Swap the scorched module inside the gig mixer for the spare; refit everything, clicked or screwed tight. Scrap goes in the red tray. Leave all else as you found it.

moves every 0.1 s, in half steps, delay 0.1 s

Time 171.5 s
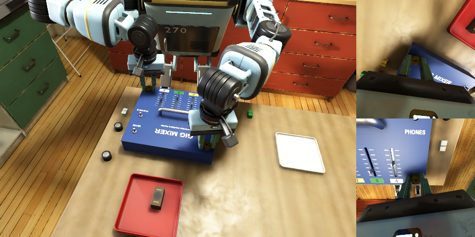C549 R477632398499600503400499494023e406570423 L523632338500600501401500513023e569585398

R500500500500500500500 L500500500500468500500
hold
hold
hold
hold
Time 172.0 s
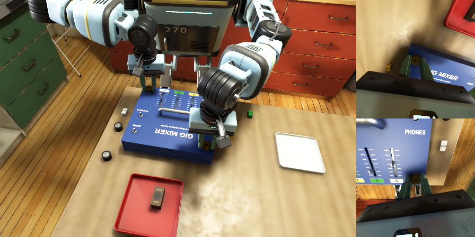C549 R477632398499600503400499494023e406570423 L523632337500600500401500510023e569585398

R500500500500524500500 L500500502502522500500
R500500500500544502500 L500500502500542500500
R500500500500538502500 L500500500500536500500
L500500500
hold
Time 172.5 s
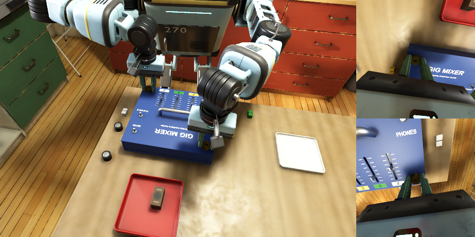C549 R477632398499600504401499513024e407569423 L523632338500600501404500528023e569585398

hold
R500500500500504500519 L500500500500504500519
hold
hold
hold
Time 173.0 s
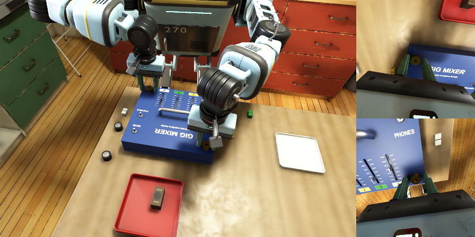C549 R477632398499600504401499516042e406569423 L523632338500600501405500530039e569585398

R500488500 L500490500
R500466500 L500476500
R497442492 L501456504
R491422483 L505436507
R483414468500502500500 L513434518
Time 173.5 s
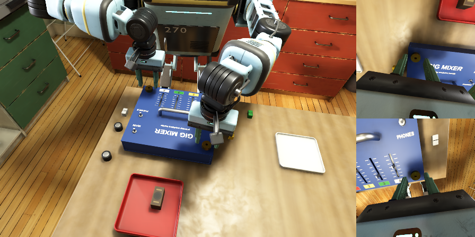C549 R476623397499600504401499516043e406565425 L523625338500600501405500531042e569581399

R472418450e504466512 L525450533
R466432432500502500500 L532472538
R460446419 L527486532
R454466412500502500500 L517496522
R450488406
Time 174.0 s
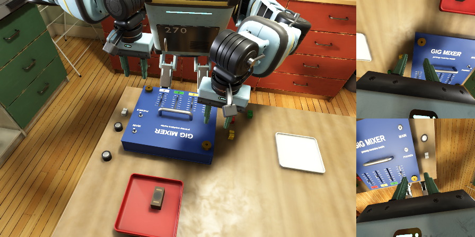C549 R469605383500600504402499518043e408560426 L528616345500600501405500530042e581579398

R450510406498502500500 L500502502
R452530410498502500500
R455550416
R460566423498502500500
R464578433
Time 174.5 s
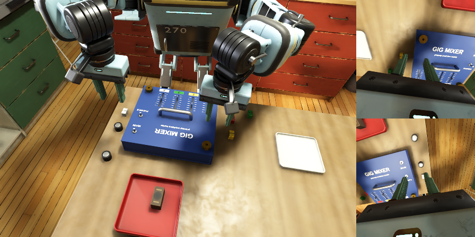C549 R456609359501600504402500519043e414565420 L529616347500600501405500530042e583580398

R469588440
R474594447498502500500
R477598455
R481588464
R488566475
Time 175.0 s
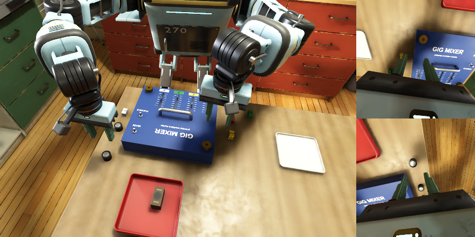C549 R447634343501600503402501521043e422580413 L529616346500600501405500530042e583580398

R494542487
R497518494
hold
R502500500
hold
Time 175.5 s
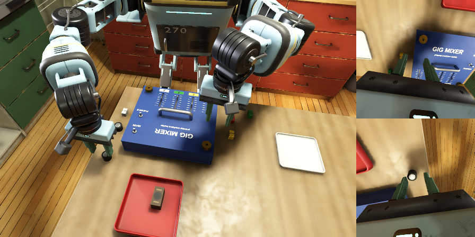C549 R445641340501600502402501521043e424583412 L529616346500600501405500530042e583579398

hold
hold
R510512499500502498500
R516524496
R514530496
R506528497
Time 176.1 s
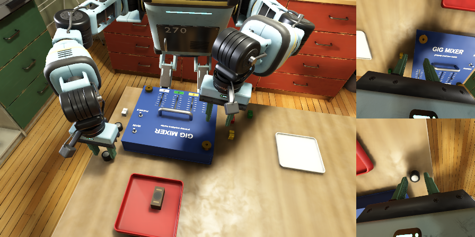C549 R448645339502600502402501522043e425586411 L529616346500600501405499530042e583580398

R500518500
hold
hold
hold
R500498500500500500460
R500498500500500500460
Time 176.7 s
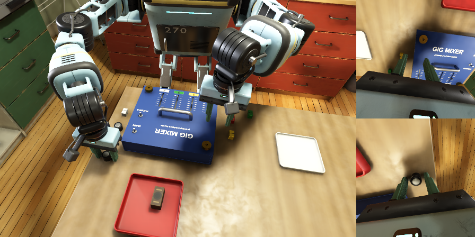C549 R448648339502600502402501522043e425587411 L529616346500600501405499530042e583580398

R500500500500500500462
hold
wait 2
R500490500e500486502
R500472500
R502448502
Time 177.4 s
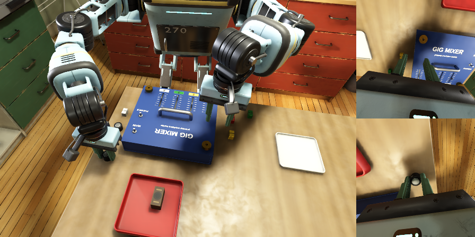C549 R448646339502600502402501522026e425584411 L529616346500600501405499530042e583579398

R505426503500500502500
R509414509
R520412515500500502500
R534424523500500502500
R549442533500500502500
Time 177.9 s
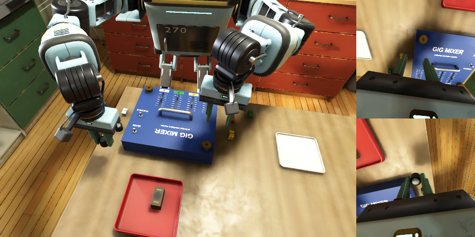C549 R451625342500600502402500522026e425573413 L529616346500600501405500530042e583579398

R561470541
R568500547
R559520542500500502500
R543522530 L500500500
R525516517
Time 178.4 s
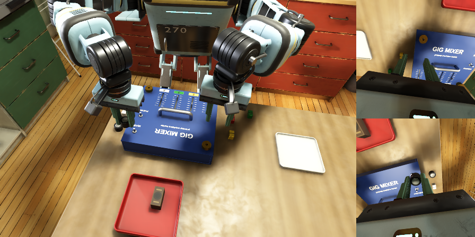C549 R466622351499600502402498522026e424570414 L529616347500600501405499530042e583579398

R511508506
hold
hold
hold
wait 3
R500514498498500498500
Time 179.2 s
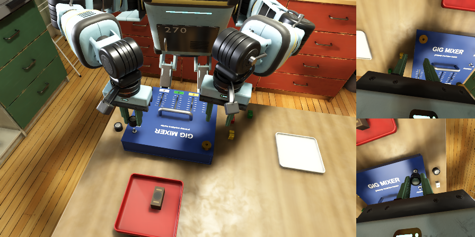C549 R469624354499600502402498522026e424571413 L529616347500600501405499530042e583579398

R499530496
R499536496498500498500
R500534498
R500532500
R500540500
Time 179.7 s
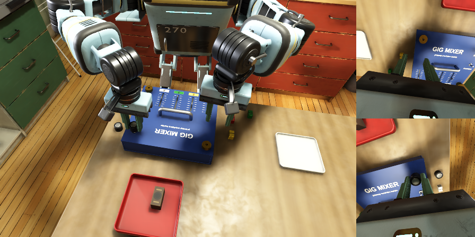C549 R469629353500600500402500522026e423574413 L529616347500600501405500530042e583579398

R500548500
R502536500
R502538500
hold
hold
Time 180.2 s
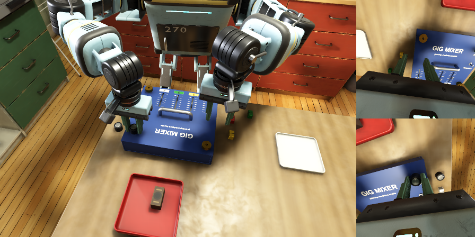C549 R469633353499600499403500522026e422576413 L529615347500600501405500530042e583579398

hold
R502522500
R502512500
R502504500
R502498500
R502496500
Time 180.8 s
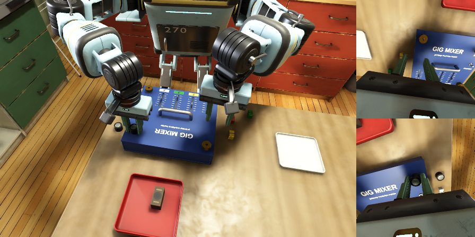C549 R469633353500600500402500522026e422576413 L529616347500600501405500530042e583580398

R502494500
hold
hold
R500500500500500500500
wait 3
R500500500500500500516
hold
hold
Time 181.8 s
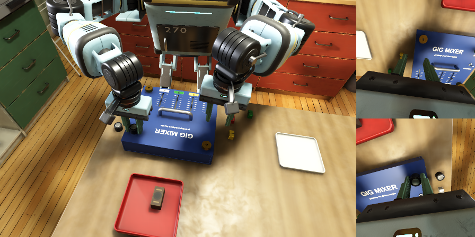C549 R469633353500600500402500522027e422576413 L529616347500600501405500530042e583579398

hold
R500492500
R502470500502500500500
R500444500
R496422503
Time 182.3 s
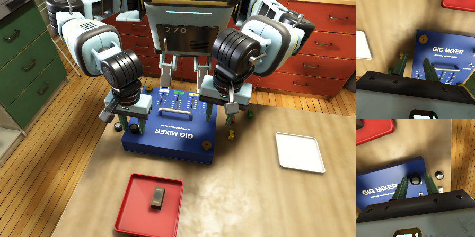C549 R469629353500600500402500522042e423573414 L529616346500600501405500530042e583579398

R489412510
R478408517500498500500
R467422523
R460454528502498500500
R458498532
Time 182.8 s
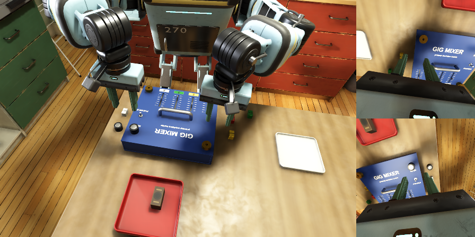C549 R465608356500600500402500521042e420565417 L529616347500600501405499530042e583579398

R460542530502498500500
R463576526
R471594521500498500500e454538519
R480598517500498498500e466538513
R486596514502498498500
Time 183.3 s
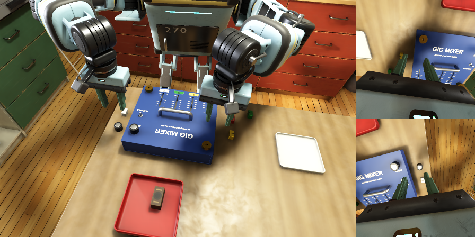C549 R455620364500600501402500520042e407570423 L529616347500600501405499530042e583579398

R487588510502498500500
R491568507500498500500
R496544503
R498520502
hold
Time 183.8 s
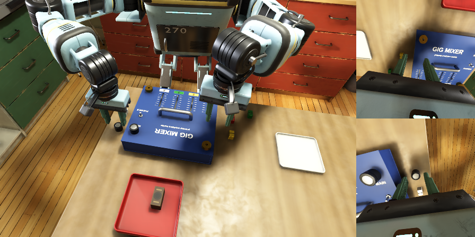C549 R452640366501600502402501518042e403579424 L529616346500600501405499530042e583580398

hold
hold
hold
R502514502
R503528506
R501534506
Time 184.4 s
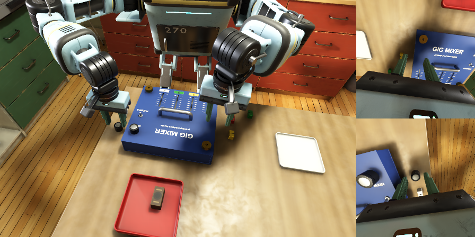C549 R452642367501600501402501518042e402580424 L529616347500600501405499530042e583580398

R500530502
R500518500
hold
hold
R500500500500500500460
R500500500500500500460
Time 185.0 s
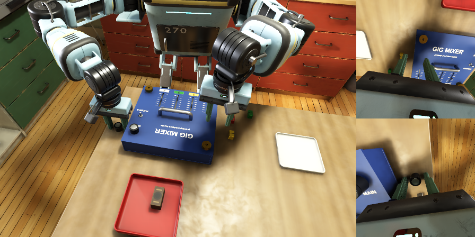C549 R452648367501600502402501518042e402583424 L529616347500600501405499530042e583580398

R500500500500500500460
hold
R500496500
R500474500
R502448500
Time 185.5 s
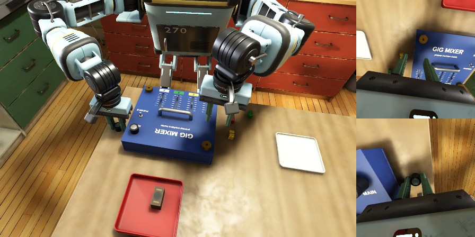C549 R452647367501600502402501518026e402582424 L529616346500600501405499530042e583580398

R506420501e502460502
R512402502e509448503
R527398502
R543414504500502502500
R563450505
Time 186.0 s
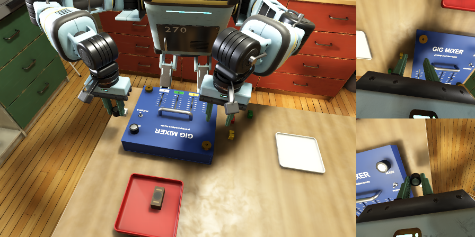C549 R456624368501600501402501518026e406570423 L529616347500600501405500530042e583579398

R576492505
R568522506
R547528503498500500500
R523520503
hold
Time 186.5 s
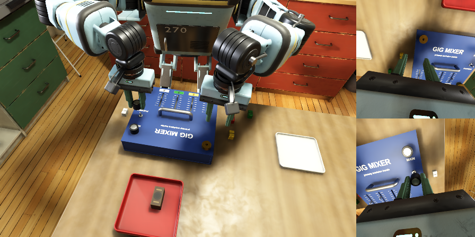C549 R471624369500600501402499519026e414570418 L529616346500600501405499530042e583579398

R500502500
hold
hold
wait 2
R500518500502500500500
R500536500504500499500
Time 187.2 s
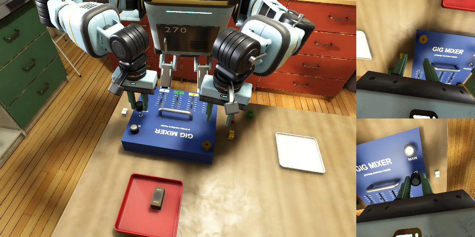C549 R472625369500600500402500519026e414571418 L529616347500600501405499530042e583579398

R500544500
R500540498
R502544500
R502554500
R502530498
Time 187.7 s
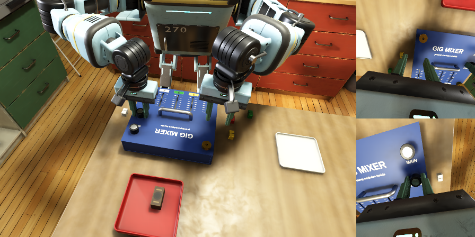C549 R472633369500600501402499519026e414575417 L529616347500600501405500530042e583579398

hold
R502530498
hold
R502528498
R502520498
R502510498e502496500 Le500502500
R502504498
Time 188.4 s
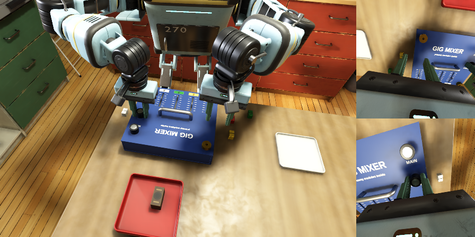C549 R472633369500600501402500519026e414576417 L529616347500600501405500530042e583579398

R502498498
R502496498
R502494498
hold
hold
R500500500
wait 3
R500500500500500500516
hold
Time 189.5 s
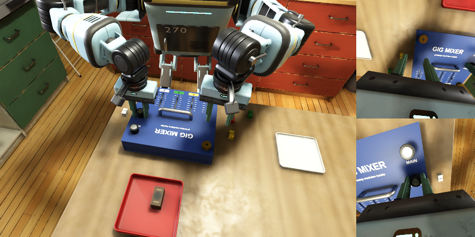C549 R472633369500600501402500519027e414575417 L529616347500600501405500530042e583580398

hold
hold
R502492500
R502468500502500500500
R500442500
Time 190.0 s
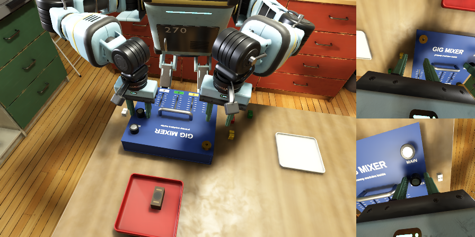C549 R472631369500600502402500519042e414573417 L529616346500600501405500530042e583580398

R496422503
R491412507
R480408515
R471418524
R462450532
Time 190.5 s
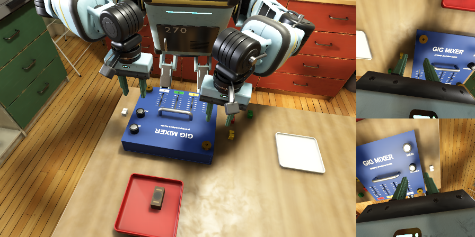C549 R469610371500600502402500519042e413566420 L529616346500600501405499530042e583580398

R457492537500498500500
R459540534e450516530
R464574530e453530525
R471592523e460542518
R478598517e470542513
